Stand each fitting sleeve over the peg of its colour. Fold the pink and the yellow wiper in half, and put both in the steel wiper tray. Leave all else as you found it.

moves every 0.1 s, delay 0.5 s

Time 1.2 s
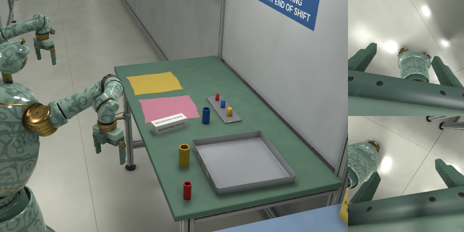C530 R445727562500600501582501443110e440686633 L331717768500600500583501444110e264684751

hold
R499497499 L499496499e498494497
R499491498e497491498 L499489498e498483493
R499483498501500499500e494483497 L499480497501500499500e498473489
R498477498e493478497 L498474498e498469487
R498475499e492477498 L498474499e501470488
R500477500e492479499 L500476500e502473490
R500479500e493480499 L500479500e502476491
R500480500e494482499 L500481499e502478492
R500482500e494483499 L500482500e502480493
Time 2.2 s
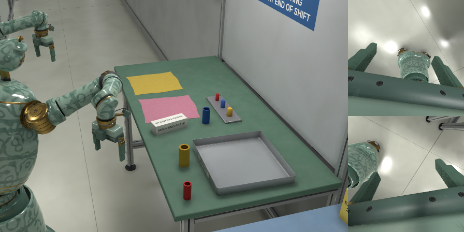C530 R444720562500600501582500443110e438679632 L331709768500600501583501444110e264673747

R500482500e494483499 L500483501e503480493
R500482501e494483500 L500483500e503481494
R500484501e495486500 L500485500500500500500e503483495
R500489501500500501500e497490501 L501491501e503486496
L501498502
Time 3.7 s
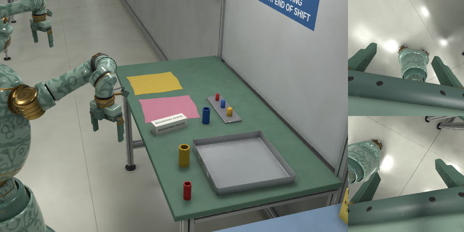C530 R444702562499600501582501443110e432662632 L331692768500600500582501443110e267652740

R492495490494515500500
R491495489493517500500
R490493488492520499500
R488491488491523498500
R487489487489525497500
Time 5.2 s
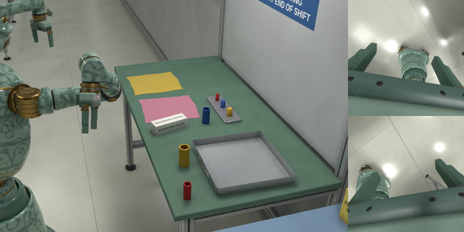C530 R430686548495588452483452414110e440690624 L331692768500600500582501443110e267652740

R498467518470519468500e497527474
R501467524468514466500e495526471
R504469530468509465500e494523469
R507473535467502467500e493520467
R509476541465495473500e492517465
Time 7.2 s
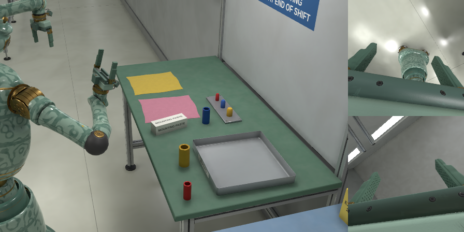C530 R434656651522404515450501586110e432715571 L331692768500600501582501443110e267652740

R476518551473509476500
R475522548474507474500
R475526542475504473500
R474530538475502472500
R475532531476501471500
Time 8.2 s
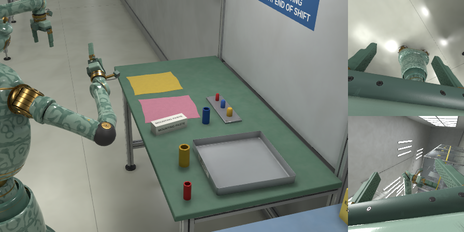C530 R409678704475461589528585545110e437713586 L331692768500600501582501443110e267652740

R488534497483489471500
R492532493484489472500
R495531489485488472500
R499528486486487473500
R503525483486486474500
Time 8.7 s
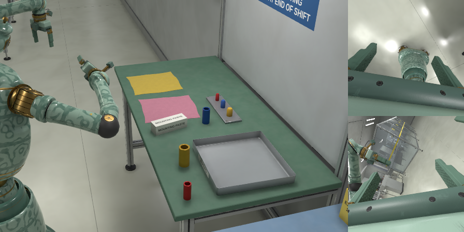C530 R399699710459514590570568522110e440709593 L331692768500600501582501443110e267652740

R506522482486486475500
R508518481487486477500
R510515480488486478500
R513512481489486478500
R515509482490487479500
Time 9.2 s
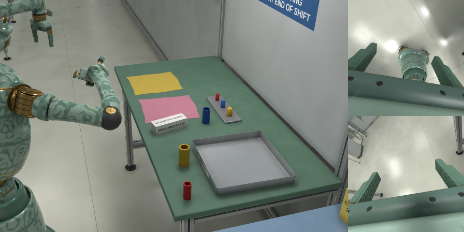C530 R398715704459558571591531527110e442703599 L331692768500600501582501443110e267652740

R515506482490487481500
R515504483490488483500
R516502484491488484500
R516499486492489485500
R515498487492490486500
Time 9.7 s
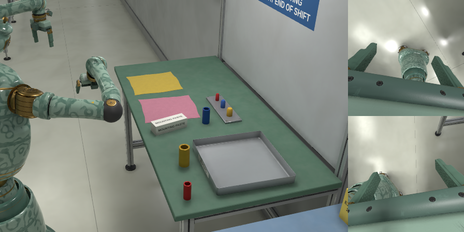C530 R405723694475585547588500547110e443697603 L331692768500600501582501443110e267652740

R514497489493491487500
R513496490494491489500
R512496491494492491500
R511496493495493492500
R509496494496494492500
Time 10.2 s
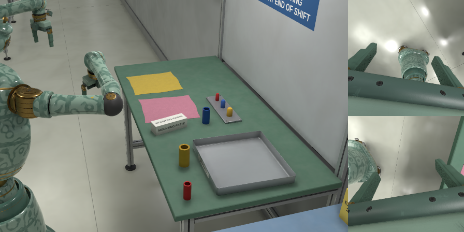C530 R413724686494595529573485566110e443692606 L331692768500600501582501443110e267652740

R507497495496496494500
R505496496497497496500
R504497497498498497500
R502499498499499498500
hold
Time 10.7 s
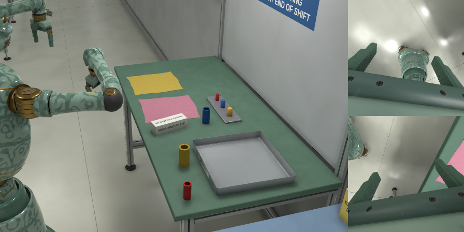C530 R420722682507598520560480578110e443688607 L331692768500600500582501443110e267652740

hold
hold
hold
hold
R499498499
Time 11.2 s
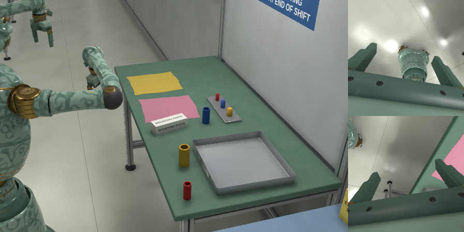C530 R422721681512598517556479580110e443687608 L331692768500600500582501443110e267652740

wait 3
L496507499500503500460
L492515498500507500460
L488523497500512500477
L485528496500515500500
L484532495500516500500
L484533495500517500500
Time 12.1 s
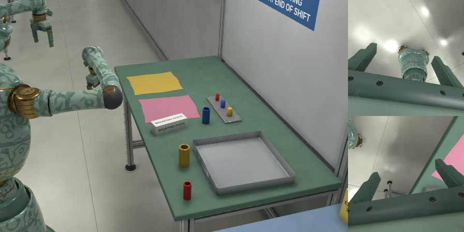C530 R422721681512598517556479580110e443686608 L331692768500600501582501443106e266653740

L484533495499517500500
L484533495499517500500
L484532496500517500500
L484531496500516499500
L487524496500512500500
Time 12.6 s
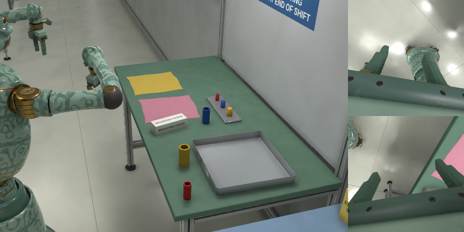C530 R422721681512598517556479580110e443687608 L324707766500600501565501424067e255664744

L491517497500509500500
L496509498
hold
hold
hold
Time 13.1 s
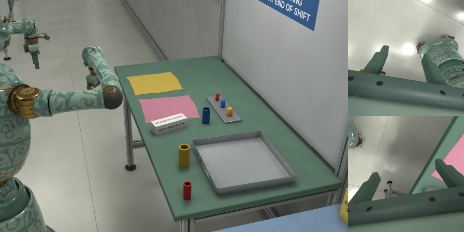C530 R422721681512598517556479580110e443687608 L316725764500600500539500408067e245675745

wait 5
B501500498
B503499496
L500499500 B504499494
B505499493
B506498491
B508497488
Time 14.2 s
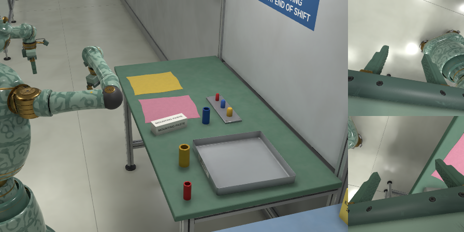C530 R422721681512598517556479580110e443686608 L314728764500600500534500406067e244677746

B509497486
B510497485
B511497483
B513497481
B514496479
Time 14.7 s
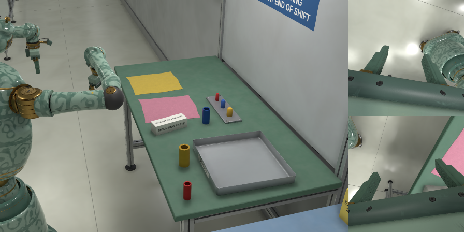C530 R425721679512598517558479579110e445686605 L320728765500600500531500405067e251677749

B515495478
B516495477
B516495475
B517495474
B519495472
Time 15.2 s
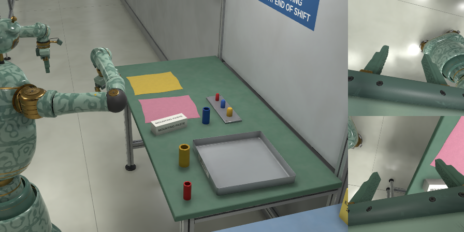C530 R434721675513598516563479575110e449686600 L335728767500600500525500403067e266677756

B520494471
B520494470
L499499499 B521493468
B522493467
B522493467
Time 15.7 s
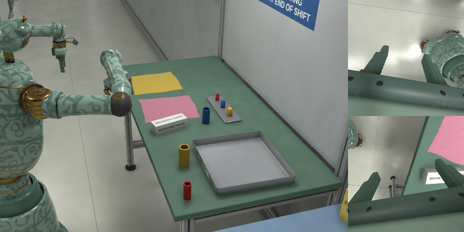C530 R447721668515598515570479568110e455686591 L357728769500600500515500401067e287677765

B523493466
B523493465
B523493464
B524492463
B524492464
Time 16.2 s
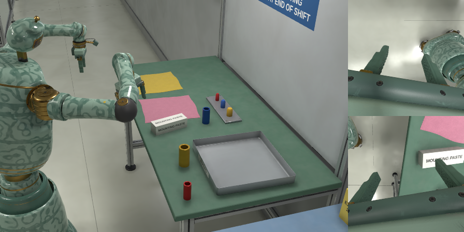C530 R462721657516598513578479560110e461686580 L385728768500600500504500400067e315677772

B525493463
B525493462
R500500500 B525492462
B525492463
B525492462
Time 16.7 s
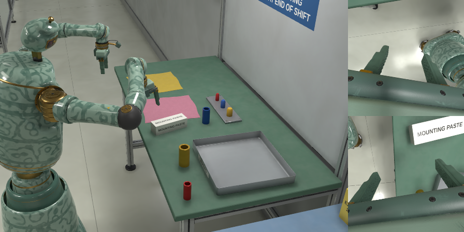C530 R477721642518598510585479549110e465687566 L416728763500600500490500401067e348677777

B525492463
B525492463
B524492464
B524493464
B524493464
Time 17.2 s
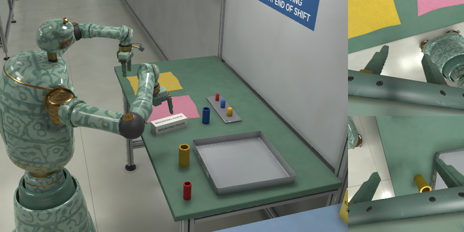C530 R491721625519598508591479536110e468687551 L447728753500600500476500403067e382677777

B523493465
B523493466
B522493466
B522493467
B521493468
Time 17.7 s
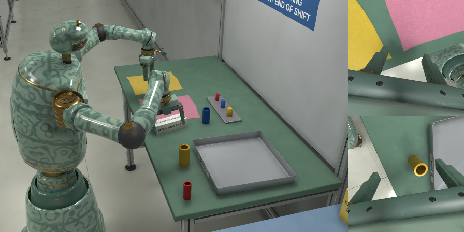C530 R502721606520598505595479523110e469687536 L477728739500600500462500407067e415677772

B520494470
B519494471
B518494473
B518495474
B517495475
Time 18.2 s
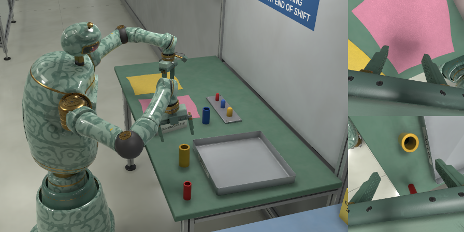C530 R510721588521598502597479510110e468687523 L502728723500600500451500413067e445677763

B516495476
B514496478
B513496480
B512496482
B511497484
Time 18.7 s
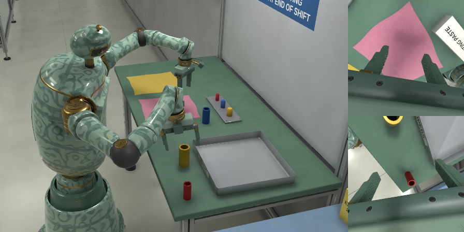C530 R514721572521598500598479500110e466687512 L521728707500600500442500419067e468677754

B510498485
B509498486
B508498489
B506498491
B505498492
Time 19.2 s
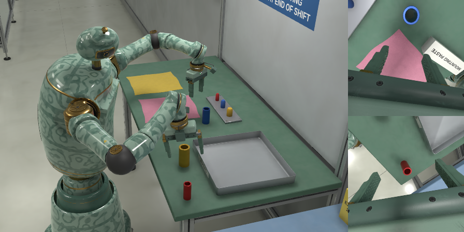C530 R516721560520598498598479492110e463687505 L533728695500600500436500423067e483677745

B504499494
hold
B501500499
hold
hold
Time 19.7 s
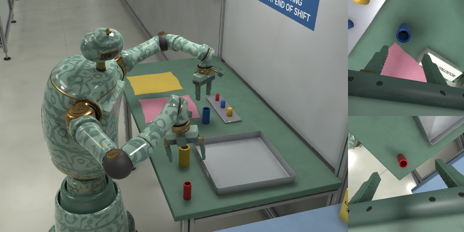C530 R517721553520598497597479488110e462687501 L540728687500600500432500426067e492677740

hold
hold
L502510502
L504522504
L505531505
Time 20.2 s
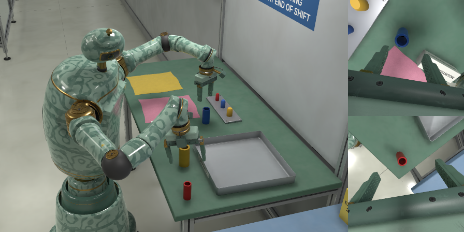C530 R517721552520598497597479487110e462687500 L541728686500600500432500427067e493677740

L504534504
L502533502
L500529501
L500523501
L500516500500500499465
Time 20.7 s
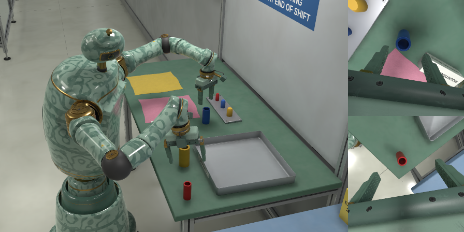C530 R517721552520598497597479487110e462687500 L543736687500600500432500427067e494681740

L499508500
L499501500500500500500
hold
hold
hold
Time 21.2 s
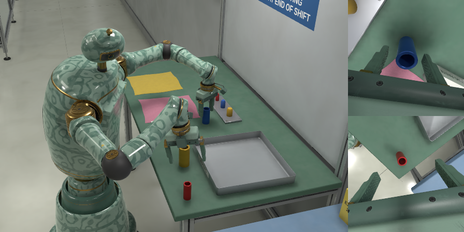C530 R517721552520598497597479487110e462687500 L544751688500600500432500427059e494689740

hold
L499488500500500500504
L500475501
L503463505
L507457511
L516465522
L525478533
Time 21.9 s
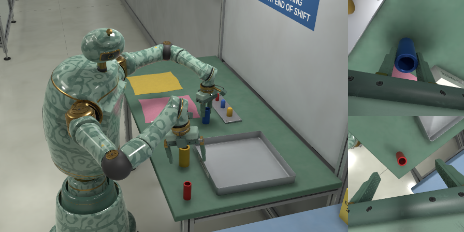C530 R517721552520598497597479487110e462687500 L544751688500600500432500427037e494688740

L530490539500499500500
L531497540500499499500
L530500541
L529502540
L524503533
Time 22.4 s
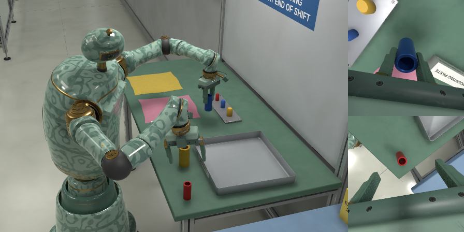C530 R517721552520598497597479487110e462687500 L549733695500600500432500427037e493681741

L517504523
L509502512501499499500
hold
hold
hold
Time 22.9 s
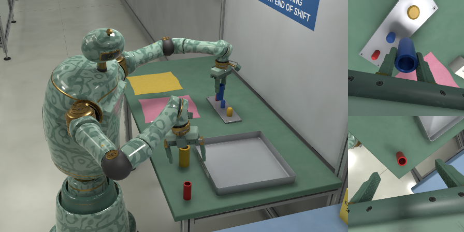C530 R517721552520598497597479487110e462687500 L564732717499600499432499426037e496684737

L499506502
L498513503
L498515502
L499514500
L499516499
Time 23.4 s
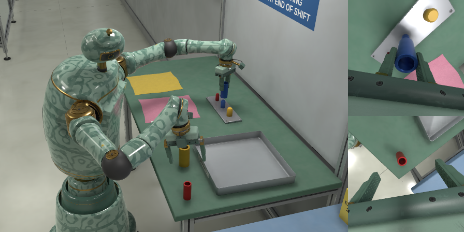C530 R517721552520598497597479487110e462687500 L568733721500600500433500426037e497684736

L499519500
L500520500
L500517500e500504500
L499510500
hold
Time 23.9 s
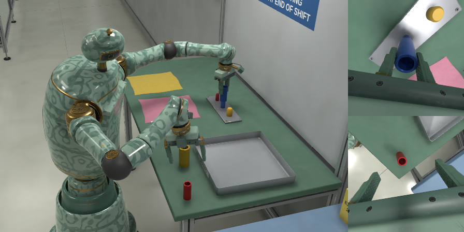C530 R517721552520598497597479487110e462687500 L567740722500600500433500426037e496688737

hold
hold
L499501501500500500516
hold
L500500500
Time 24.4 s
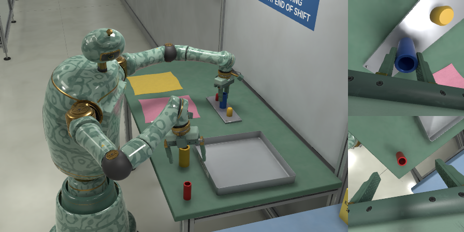C530 R517721552520598497597479487110e462687500 L567749722500600500433500426037e496690737

hold
L500492499
L499480500
L497468497500500500523
L495459490
